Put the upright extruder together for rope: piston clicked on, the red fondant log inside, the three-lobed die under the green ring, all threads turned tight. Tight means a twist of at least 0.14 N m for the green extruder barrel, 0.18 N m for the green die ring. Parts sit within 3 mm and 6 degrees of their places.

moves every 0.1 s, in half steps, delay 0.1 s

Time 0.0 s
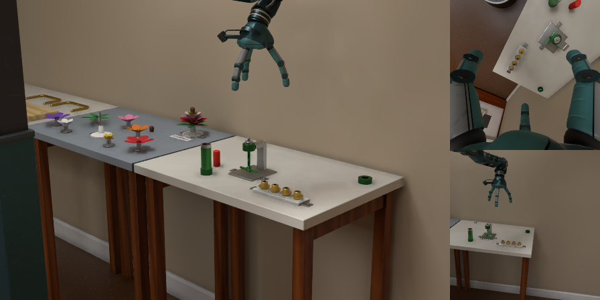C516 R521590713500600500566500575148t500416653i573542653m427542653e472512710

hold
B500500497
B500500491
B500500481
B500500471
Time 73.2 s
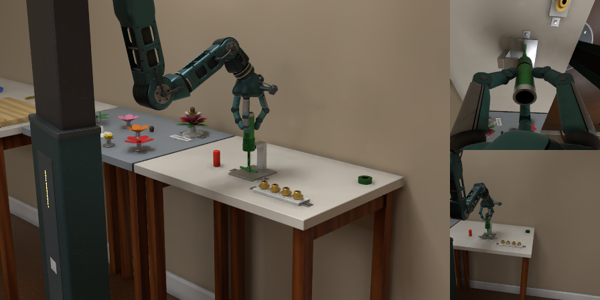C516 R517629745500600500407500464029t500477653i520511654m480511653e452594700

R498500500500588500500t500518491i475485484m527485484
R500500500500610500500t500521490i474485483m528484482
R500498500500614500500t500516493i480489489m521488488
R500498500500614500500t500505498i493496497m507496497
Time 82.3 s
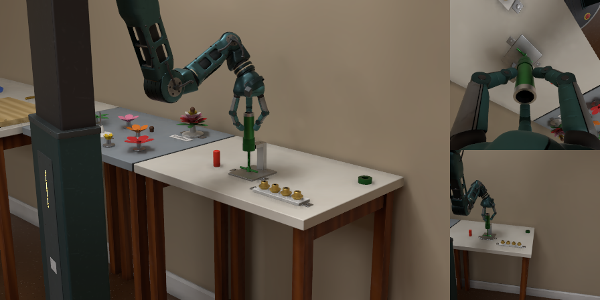C516 R517629745500600500416500554035t500473652i522513652m478513652e458591710

hold
R500502500t500499500
hold
hold
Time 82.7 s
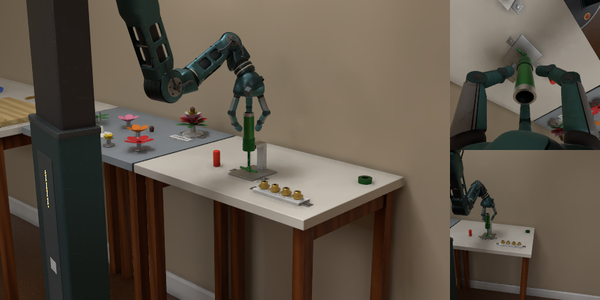C516 R517629745500600500416500554044t500470652i526515653m474515653e458591710

hold
R498472500
R498444500500498500500
R500430500
R497432504500498500500
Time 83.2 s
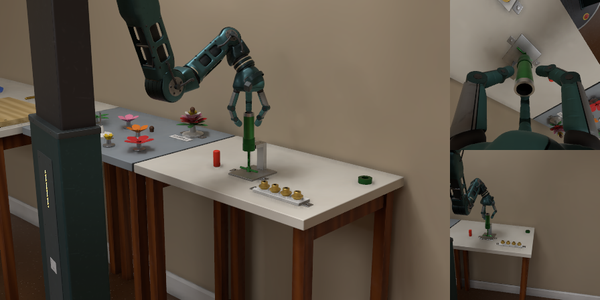C516 R517622745500600500416500554044t500470652i526515653m474515653e460590712

R485446520500492500500
R468468540498484500500t500502500i498499500m501499500
R450498556498476500500t500504499i493496498m506496498
R436524566500472500500t500501500i498499500m502499500
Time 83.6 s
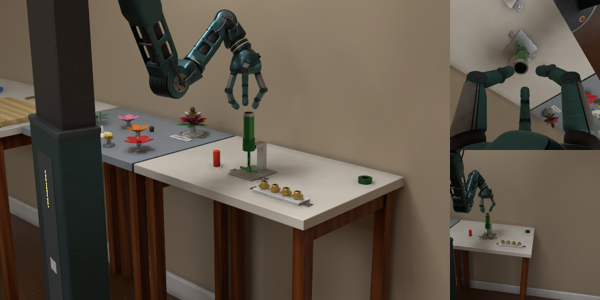C516 R513612751500600500412501547042t500471652i526515653m474515653e460589716

R431550563500472502500t500503500i496498499m504498499
R436568556500476502500t500509498i490494496m510494496
R447582543502482500500t500501500i499499500m501500500
R457592532502486500500i503502502m497502502
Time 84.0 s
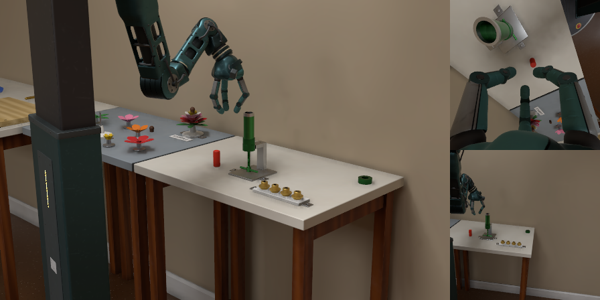C516 R499623763500600499404500529026t500477651i518510650m482510650e452591715

R467598522502490500500i506503502
R478596513502494500500t500499501i503502501
R489580507
R496558501
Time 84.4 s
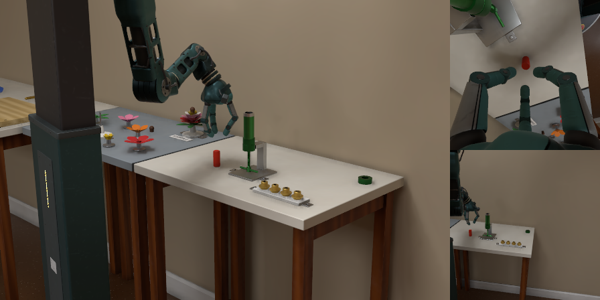C516 R493644768500600499403500523036t500474652i522513652m477513653e449592711

R498532500
R500512500
hold
hold
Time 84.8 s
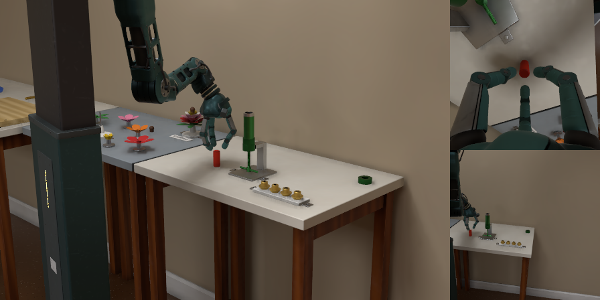C516 R492650768500600500403500523036t500474653i523513652m477513653e449592711

hold
hold
R500512500
R500522500
R500524500
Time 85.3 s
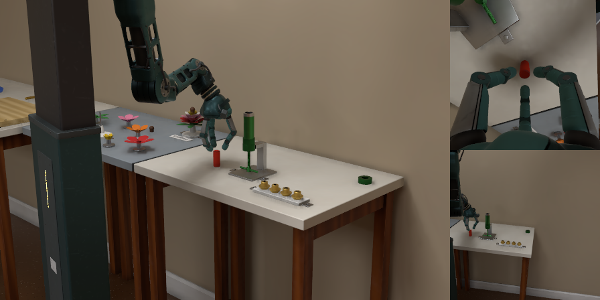C516 R492652768500600500403500523036t500474653i523513652m477513653e449592711

R500518500
R500510500
R500504500
hold
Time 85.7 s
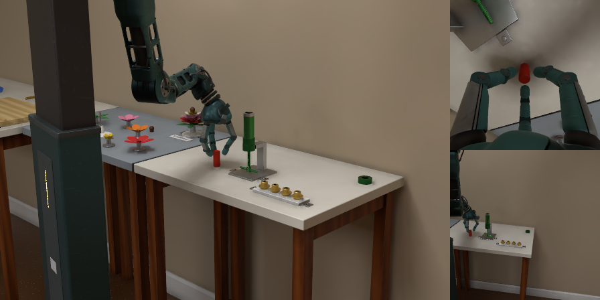C516 R492655768500600500403500523036t500474653i523513652m477513653e449592711

hold
R502502500t500505500i496498500m505497500
hold
R500502500t500505500i496497500m505497500
Rt500505500i496497500m505497500
Rt500505500i496497500m505497500
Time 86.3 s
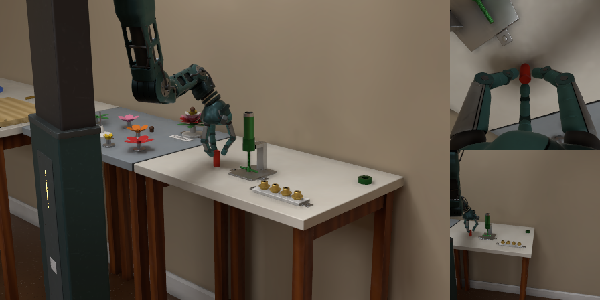C516 R493655768500600500403500523025t500479653i519511653m482510653e449592711

Rt500505500i495497500m505497500
Rt500501500i495497500
Rt500503498i496498498m505497497
Rt500505497i494497496m507496495
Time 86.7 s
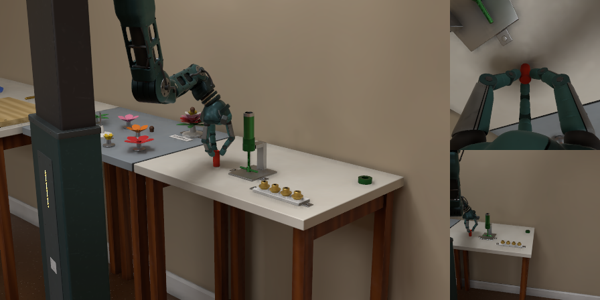C516 R492655768500600500403500523019t500482653i515509653m485509654e449592711

Rm507496496
R502496500500498500500m506496497
R502474500500496500500
R502450498500494500500
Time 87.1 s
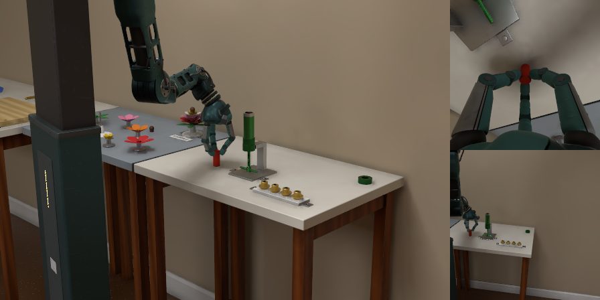C516 R493653768500600500402500522018t500483652i515509652m486508653e449592711

R507426495500492500500
R511412491500488500500
R518406488500488500500
R522406485498488500500
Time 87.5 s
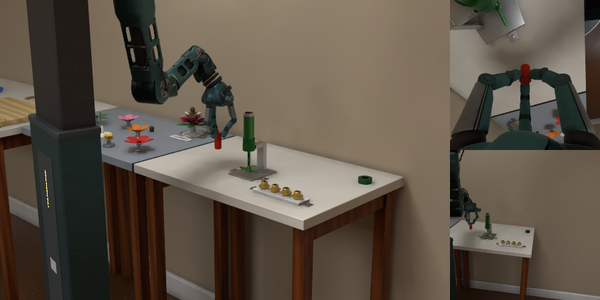C516 R495636766500600500401500514018t500483652i515509652m486508653e450593710

R529408480498488500500
R534410476500488502500
R539416469500492502500
R544420464500494500500
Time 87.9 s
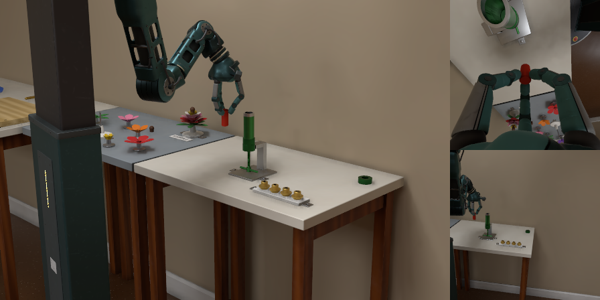C516 R502616761500600500400500506018t500483652i515509652m486508653e454591713

R549426456498498500500
R551434451498502500500
R550448448500506500500
R545466450500508500500
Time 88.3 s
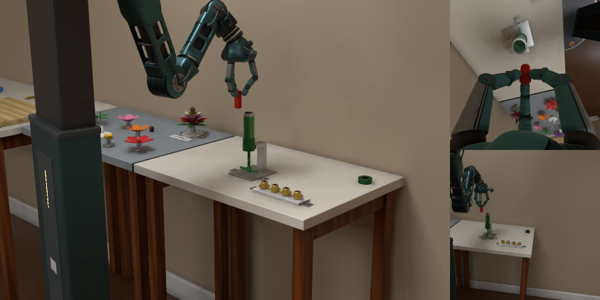C516 R512602751500600500400500507018t500483652i515509652m486508653e462589715

R532490462498506500500
R520510475498504500500
R510514487
R503508496
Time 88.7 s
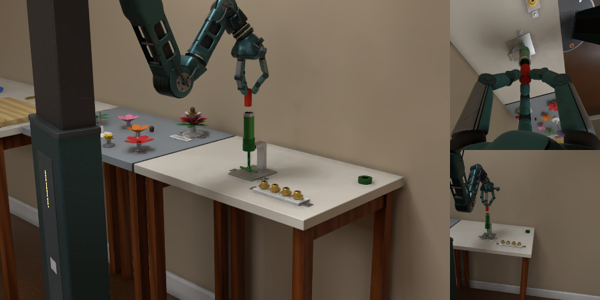C516 R517602745499600500401499510018t500483652i515509652m486508653e464589713

hold
hold
hold
R500518500502500498500
R500536500
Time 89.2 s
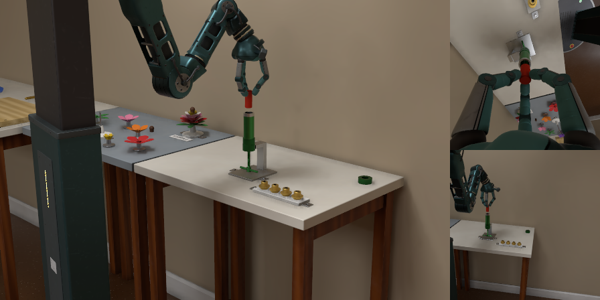C516 R517603745500600500401500510018t500483652i515509652m486508653e463590712

R500544498502500498500
R500544498
R500540500
R500532500
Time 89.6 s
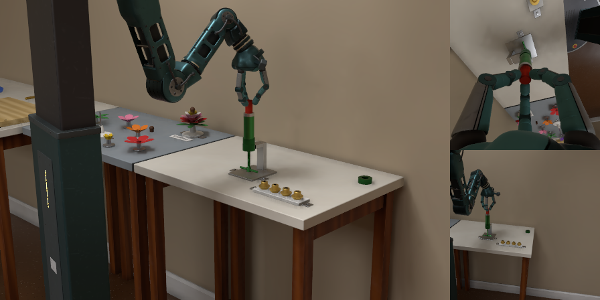C516 R517612745501600501401501510018t500483652i515509652m486508653e459592708

R500520500
hold
hold
Rt500503499i496497498m504497498
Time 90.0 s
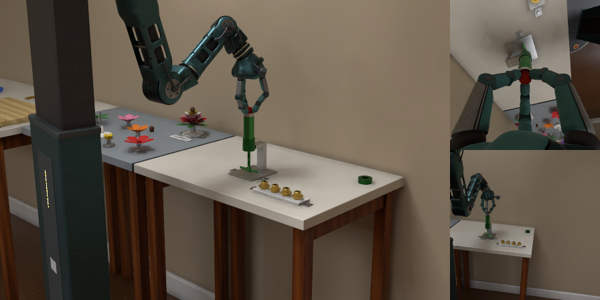C516 R517616745501600501401501510017t500483652i515509652m486508652e458592707

R500498500t500501500i499499500m501499500
Rt500499500i501500500m499500500
Rt500499500i501501500m499501500
Rt500498500i502501500m498501500
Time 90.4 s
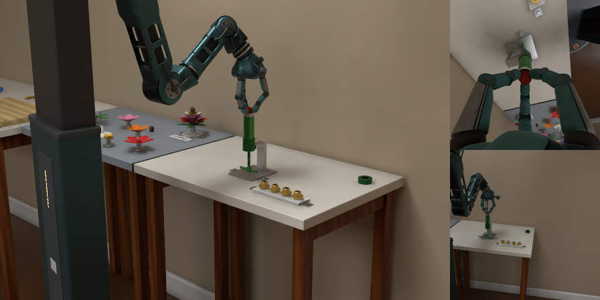C516 R517615745501600501401501510020t500482653i516509653m485509653e458592707

Rt500498500i502501500m498501500
Rt500495500i504502500m495503500
hold
hold
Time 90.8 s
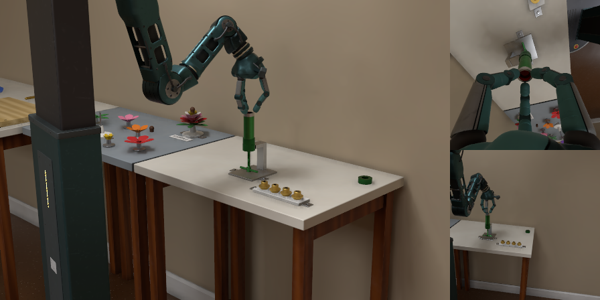C516 R517615745501600501401501510027t500478653i519511653m481511653e458592707

hold
Rt500499500
hold
hold
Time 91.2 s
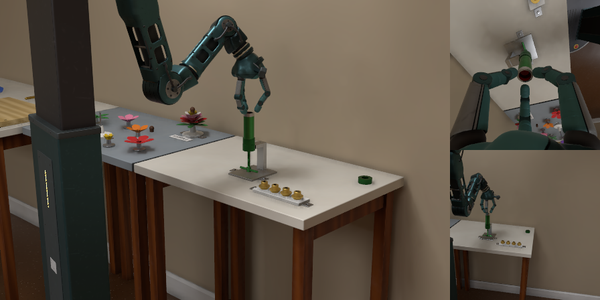C516 R517615745501600501401501510032t500476653i521512653m479512653e458592707

R507482493500502500500
R517470482500504500500
R532482462500506500500
R542508443500510502500
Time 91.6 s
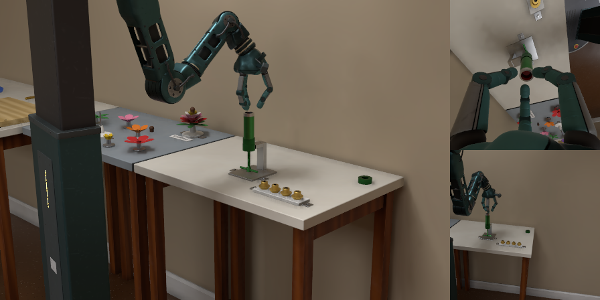C516 R521612741501600501401501513032t500476653i521512653m479512653e460591708

R549532428500512502500
R549550422500510500500
R546560420498506500500
R541564421498504500500
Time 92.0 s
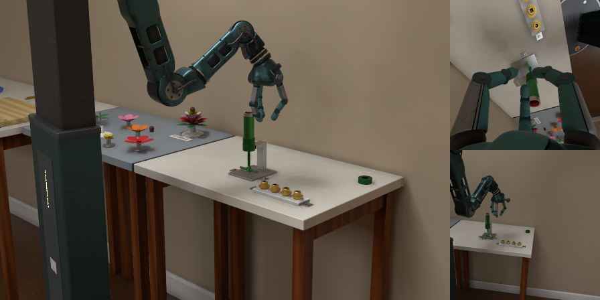C516 R531621725500600501402499520032t500476653i521512653m479512653e460592701

R536568420498504498500
R529570421
R525572423498502500500
R521574422498504500500
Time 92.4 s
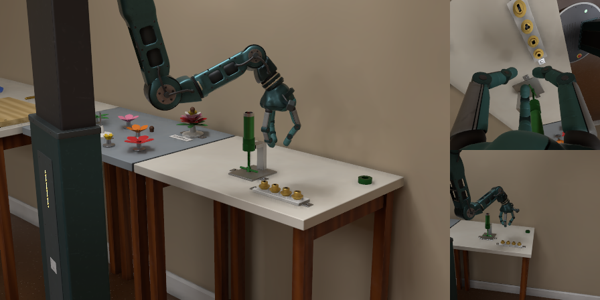C516 R537636708499600500402499522032t500476653i521512653m479512653e458593696

R519576426
R513576435500504498500
R509564453
R504548472
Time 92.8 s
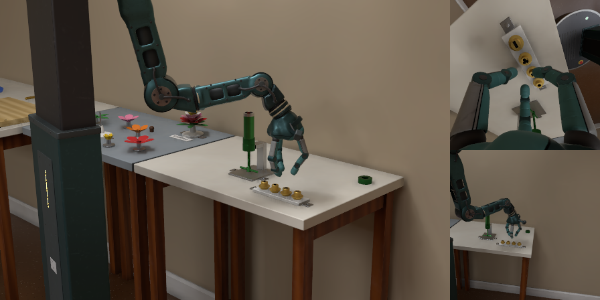C516 R540651694499600501403499524032t500476653i521512653m479512653e458593693

R502528486
R501512496
R500502500498502500500
hold
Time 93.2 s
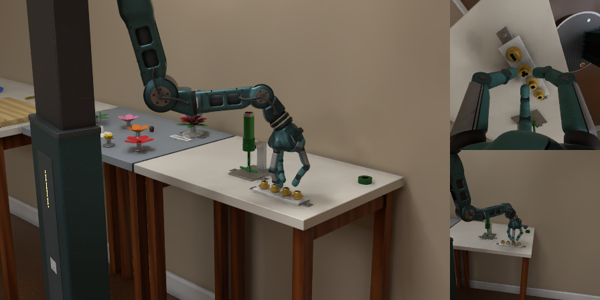C516 R541655693500600500403500525032t500476653i521512653m479512653e458593693

hold
hold
hold
R500516500
R500530500
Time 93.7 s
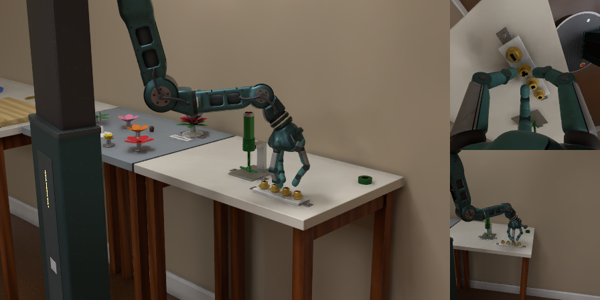C516 R541656693500600500403500525032t500476653i521512653m479512653e458593693

R500524500
hold
hold
R500500500
Rt500503500i497498500m503498500
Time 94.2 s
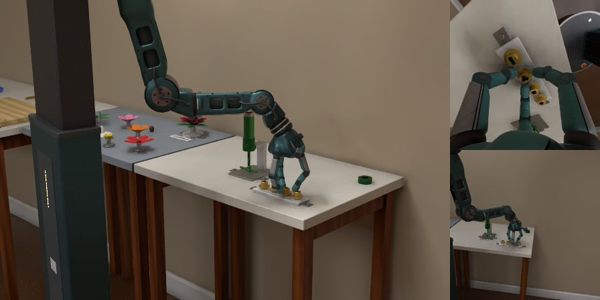C516 R541659693500600500403500525032t500476653i521512653m479512653e458593693

R500502502t500505500i495497500m505497500
R502504502t500505500m505497500
R502504500t500505500i495497500m505497500
Rt500505500i495497500m505497500
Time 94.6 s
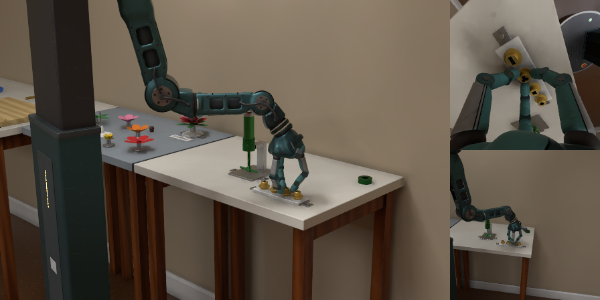C516 R541660693500600500403500525020t500481653i516509653m484509653e459593693

Rt500505500i495497500m505497500
Rt500500499i499500499m506497499
Rt500503498i495497497m505497497
Rt500507497i491495495m509495495
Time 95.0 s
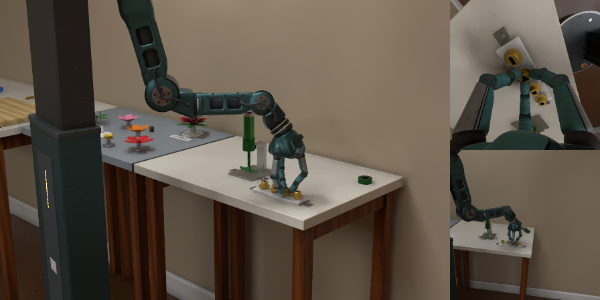C516 R541660693500600500403500525018t500483653i515509653m486508654e459593693

R500496500
R500472502
R499442508500502500500
R496420528
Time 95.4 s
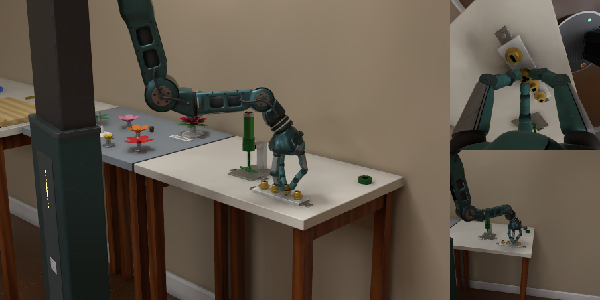C516 R541654693500600500403500526017t500484653i515509653m486508653e458593693

R491410549500498500500
R485410565500496500500
R482418572500496502500
R479422578500494502500
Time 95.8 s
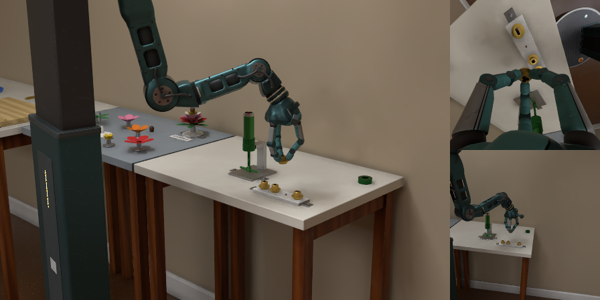C516 R538635706500600499403500524017t500484653i515509653m486508653e458593696

R475426579502492500500
R468430580502492500500
R462434582500492502500
R458436583500490502500
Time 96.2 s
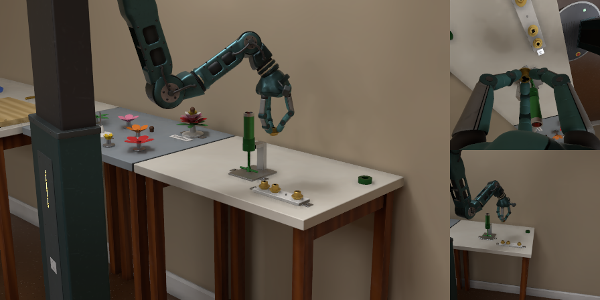C516 R532620723501600500402501518017t500484653i515509653m486508653e461592701

R454442582500488502500
R450448580502486502500
R449458574502484502500
R456480554500486500500
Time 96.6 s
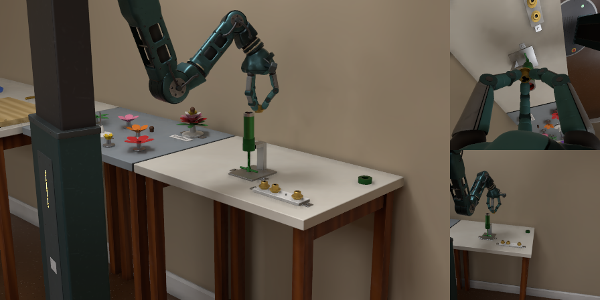C516 R521609740500600500400500508017t500484653i515509653m486508653e462591709

R469500536500490500500
R483508518
hold
hold
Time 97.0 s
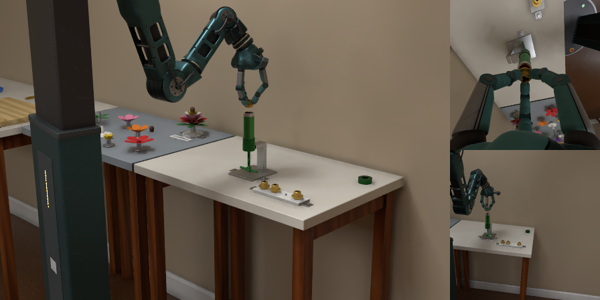C516 R517609745500600500400500504017t500484653i515509653m486508653e460591710

hold
R500500500
hold
R500502500500500502500
R502508502501500506500
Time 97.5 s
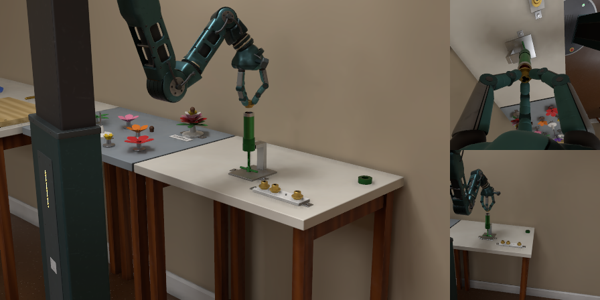C516 R517609745500600500400500504017t500484653i515509653m486508653e460591710

R502514502501500510500
R502518502
R500520500
R498520500
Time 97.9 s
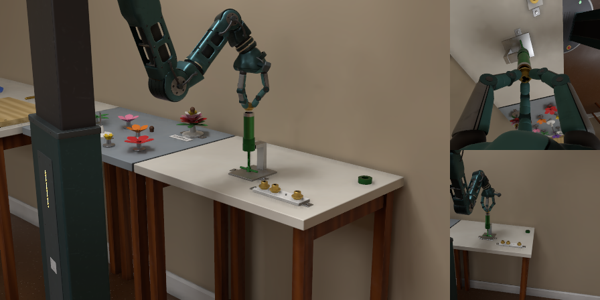C516 R517613745495600500400495504017t500484653i515509653m486508653e461591709

R498516500
R500510500
hold
hold
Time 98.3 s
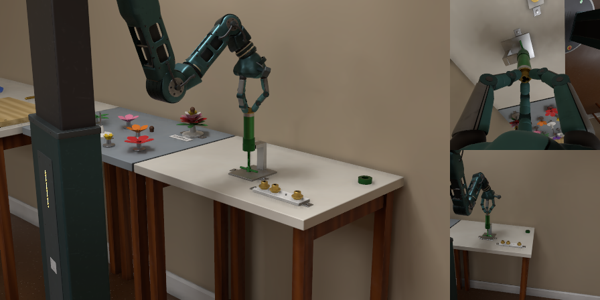C516 R517615745495600500400495504017t500484652i515509653m486508653e460591709

R500502500t500504498i492495496m507496496
R500500500t500499499i497498498m502499498
Rt500494500i503502499m496503499
Rt500493500i505503499m494504499
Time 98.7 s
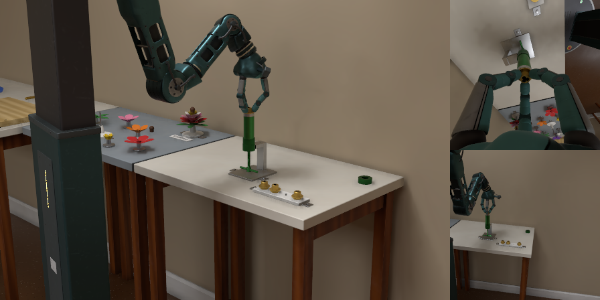C516 R517615745495600500400495504019t500482652i515509653m485508653e460591709

Rt500494501i506503500m493504500
Rt500497500m496502500
R502496500
R506478501500498500500
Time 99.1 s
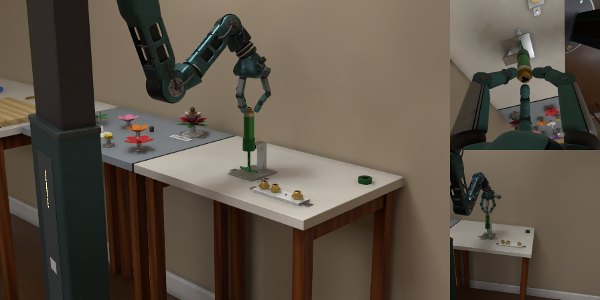C516 R517615745495600500400495504031t500476652i521512652m479512652e460591709

R512460502t500499500m499500500
R536452503
R562452505t500498500i502501500m498501500
R582454504500502498500t500498500m498501500
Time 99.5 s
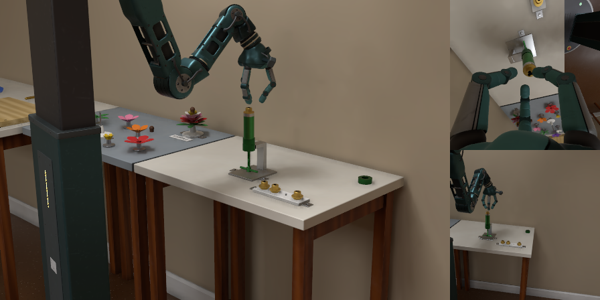C516 R524606746495600500400495503033t500475652i521512653m479512652e469587714

R595456501t500498500i502501500m498501500
R599460498t500497500i503502500m497502500
R600464492500498498500
R599468488t500496500i504502500m496502500
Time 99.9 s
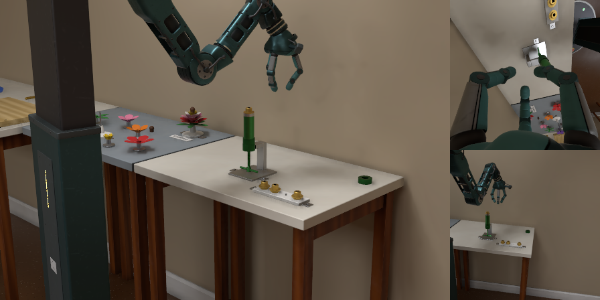C516 R545597745496600500400496503040t500472652i524514653m476514652e484578718

R599470484501498496500i502501500m498501500
R598472480501498496500t500495500i504502500m496502500
R598474476501498496500t500498500i502501500m498501500
R597476471501498496500t500496500i504502500m496502500
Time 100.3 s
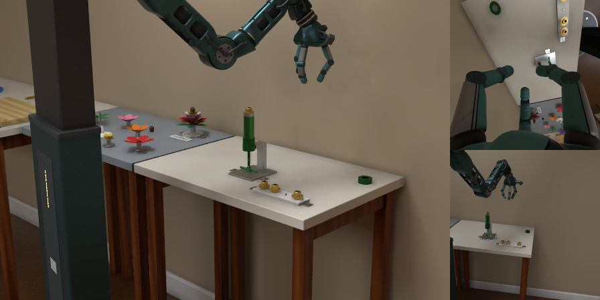C516 R566591741497600500400497502048t500467652i528516653m472516652e498567718

R598478467501498496500
R596482463
R594486461501500496500
R591490458
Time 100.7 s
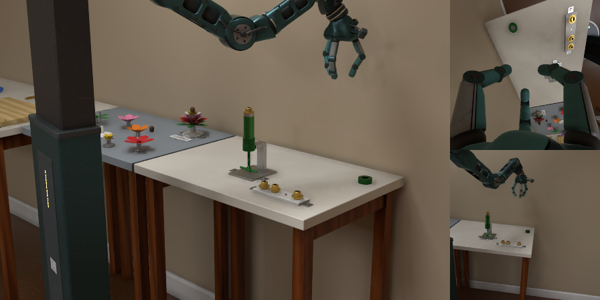C516 R586587733498600500400498501054t500464652i530518653m470518652e511553715

R585498457499502496500
R565508467
R544516478
R521512491
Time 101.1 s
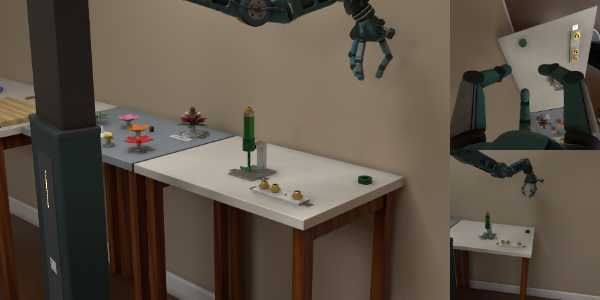C516 R601588726499600500400499502054t500464652i531518653m469518652e520538711

hold
R500500502
hold
R500502500
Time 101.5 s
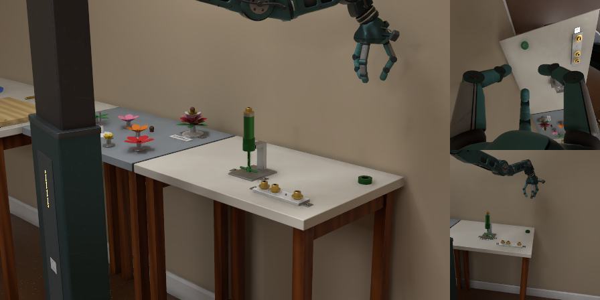C516 R601589725500600500400500502054t500464652i531518653m469518652e520537711

R500506500
R500512500e500514500
R498522500e500526500
R498530500e500534500
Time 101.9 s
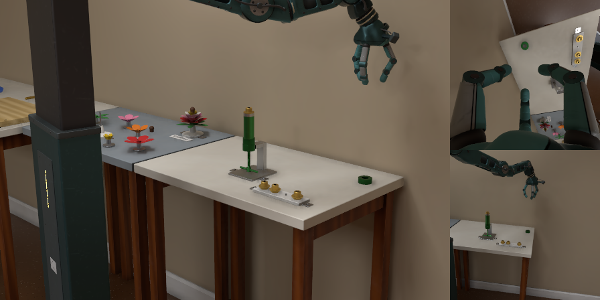C516 R601592725500600500400500502054t500464652i531518653m469518652e520540711

R500536500e500536500
R500546500e500540500
R500550500e500540500
R500546500e500538500
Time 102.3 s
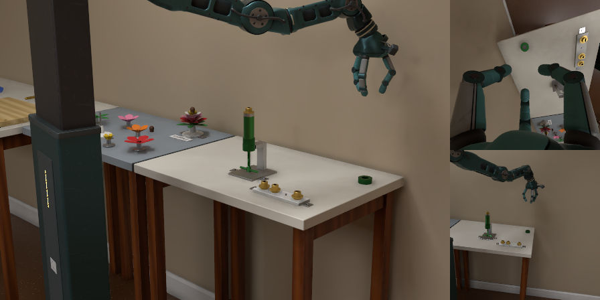C516 R601601725500600500400500502054t500464652i531518653m469518652e520548711

R500536500e500538500
R500534500e500538500
R500538502e500538500
R500540502e500538500
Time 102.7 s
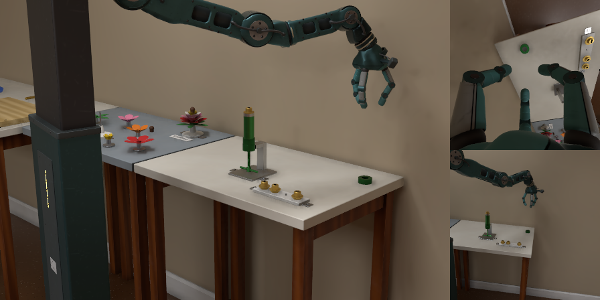C516 R601609725500600500400500502054t500464652i531518653m469518652e520556711

R500538500e500540500
R500540500e500540500
R500540500e500540500
R500538500e500540500
